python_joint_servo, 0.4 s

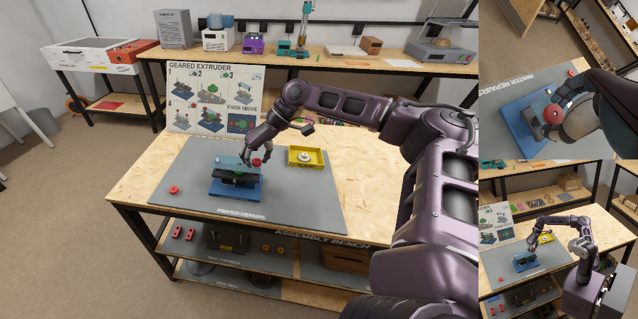R joints 108 65 -108 93 129 -67 -60, 471 -241 130, 0 0 -100, 16 99 0, 32, tips 12 17 105, 20 61 106, 6 62 105, -8 34 55, -18 32 49. Torso joints 604. Base. Head -24 42. Camera 127 -37 492, 68 -30 -67, -40 -92 0
arm.servo_j([1.882, 1.130, -1.879, 1.629, 2.243, -1.176, -1.054])
arm.gripper.move(0.032)
arm.move_thumb(0.012, 0.017, 0.105)
arm.move_index(0.020, 0.061, 0.106)
arm.move_middle(0.006, 0.062, 0.105)
arm.move_ring(-0.008, 0.034, 0.055)
arm.move_little(-0.018, 0.032, 0.049)
torso.move(0.604)
base.move(0.000, 0.000, 0.000)
head.move(-0.413, 0.729)

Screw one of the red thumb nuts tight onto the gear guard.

arm.servo_j([1.938, 0.967, -2.027, 1.419, 2.449, -1.411, -1.555])
arm.gripper.move(0.025)
arm.move_thumb(0.012, 0.023, 0.105)
arm.move_index(0.020, 0.055, 0.106)
arm.move_middle(0.006, 0.057, 0.105)
arm.move_little(-0.018, 0.033, 0.050)
torso.move(0.602)
head.move(-0.411, 0.730)
